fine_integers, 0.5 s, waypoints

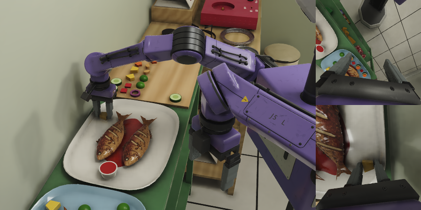R 575 -405 25, 0 0 -100, 89 -45 0, 36. L 370 139 266, 0 0 -100, -37 93 0, 94. Base. Camera 589 638 844, -16 -78 -61, -98 21 0
57468,-40530,2485,26785,16415,57,3627,36990,13941,26558,-5991,30813,57,9400,0,0,0

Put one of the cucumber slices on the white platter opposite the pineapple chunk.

55472,-46163,7323,26747,16442,75,3627,37012,13898,26565,-5990,30810,53,9400,1,0,1
